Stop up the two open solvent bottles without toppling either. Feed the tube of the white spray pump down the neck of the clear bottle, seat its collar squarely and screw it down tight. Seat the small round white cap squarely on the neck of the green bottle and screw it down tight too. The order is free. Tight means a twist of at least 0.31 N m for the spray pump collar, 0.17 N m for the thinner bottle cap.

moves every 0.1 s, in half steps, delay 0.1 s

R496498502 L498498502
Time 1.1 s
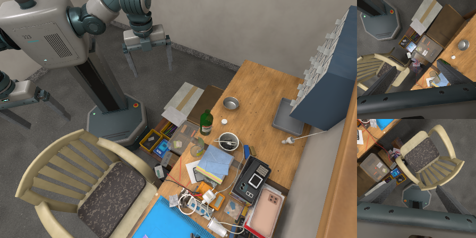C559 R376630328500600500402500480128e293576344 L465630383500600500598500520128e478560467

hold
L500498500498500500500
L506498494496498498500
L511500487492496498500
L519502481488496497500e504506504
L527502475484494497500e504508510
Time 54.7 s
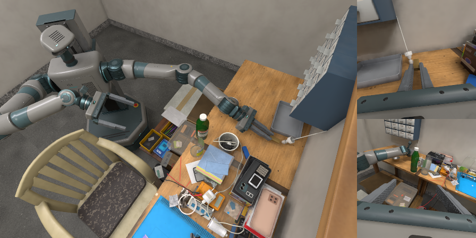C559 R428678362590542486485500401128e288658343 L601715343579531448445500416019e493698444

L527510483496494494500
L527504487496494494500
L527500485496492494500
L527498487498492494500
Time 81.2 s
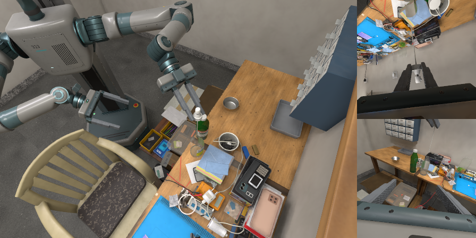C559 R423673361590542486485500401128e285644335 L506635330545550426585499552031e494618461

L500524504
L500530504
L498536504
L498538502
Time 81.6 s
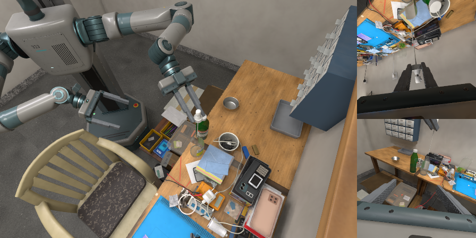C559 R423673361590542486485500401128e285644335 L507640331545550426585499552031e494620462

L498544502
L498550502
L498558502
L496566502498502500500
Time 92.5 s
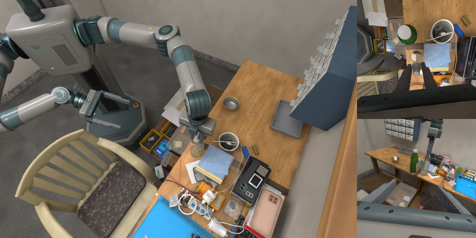C559 R425674361590542486485500401128e287645336 L506682331500600500587500451031e480616413

R554516497 L498506502500620500500
R560518497 L498506502500636500500
R564520499 L498506502500642500500
R566520499 L498506502500642500500e498506494
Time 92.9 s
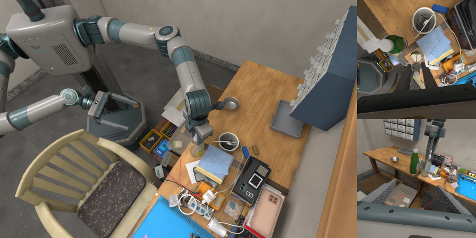C559 R435677361590542486485500401128e296647338 L506682331500600500534500406031e480617413

R566520499 L498506502500642500500
R566520497 L498506502500642500500
R566520499 L498506502500644500500
R566518499 L498506502500644500500
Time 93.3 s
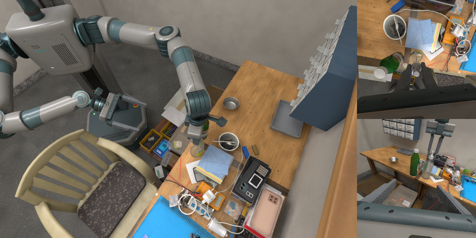C559 R446681360590542486485500401128e306649341 L506682331500600500456500410031e480617413

R566518499 L498504502500644500500
R566520497 L498504502500644500500
R566520497 L498504500500642500500
R564520499 L496504502500642500500e498504492
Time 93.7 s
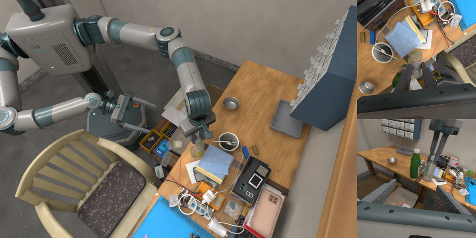C559 R458684360590542486485500401128e315650345 L506682331500600500405500470031e481618413

R560516499 L496504502500642500500
R554514499 L496504502500644500500
R542512500 L496504502500644500500
R530508501 L496504502500644500500
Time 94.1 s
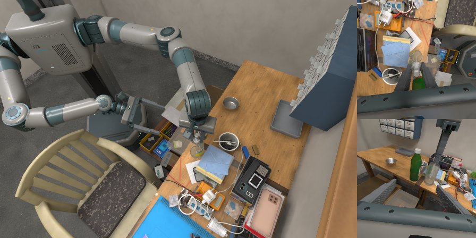C559 R468687359590542486485500401128e324650350 L506682331500600499418500557031e481618413

L496504502500642500500
L498504502502642498500
L498502504502642498500
L498502504502644498500e496504490
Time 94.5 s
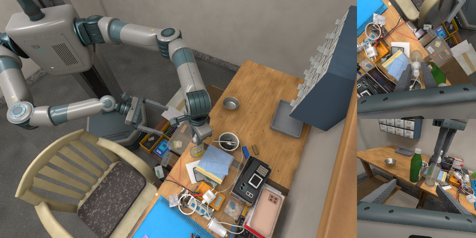C559 R469688359590542486485500401128e326651351 L506682331500600500483500599031e481619413

L498502504500644500500
L498502504500644500500
L498502504502642498500
L498502502502636498500
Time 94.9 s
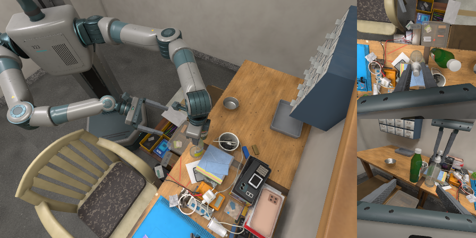C559 R469688359590542486485500401128e326651351 L506682331499600499560501580031e481620413

L500502502500598498500
L500502502500556498500
hold
hold
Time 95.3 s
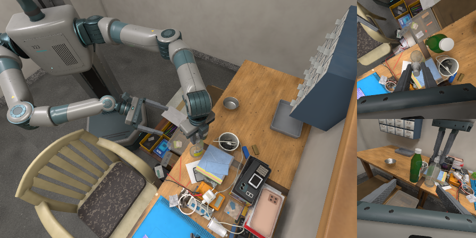C559 R469688359590542486485500401128e326651351 L506682331499600500583501556031e481620413

hold
hold
L500496502
L500490502
L498478504
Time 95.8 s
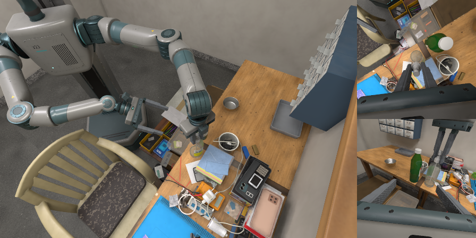C559 R469688359590542486485500401128e326651351 L506682331500600500583500556031e481620413

L492464506
L485454517e502478508
L475452529
R498498502 L460456550
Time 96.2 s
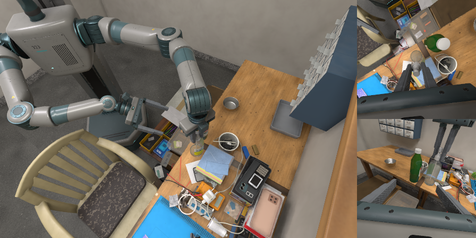C559 R469688359590542486485500401128e326651351 L504677333501600500583500556031e482617416

L447462569
L436466583
L430466592
L426470590
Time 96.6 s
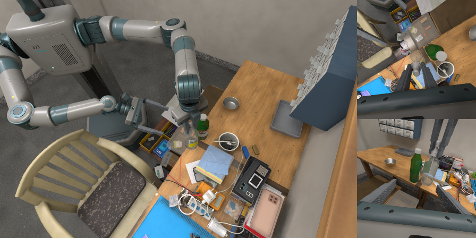C559 R470688359590542486485500401128e326651351 L496671345501600499583500556031e488616430

L426474582
L425482564
L426486548
L427490532
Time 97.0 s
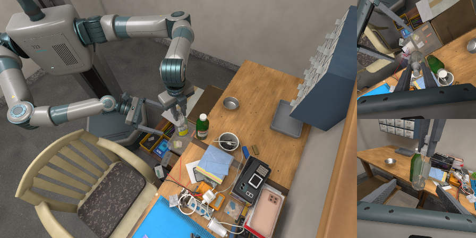C559 R470688359590542486485500401128e326651351 L485668355501600499583500556031e491617440

L429494522e500496504
L431496515e498492496
L433498513
L436496511
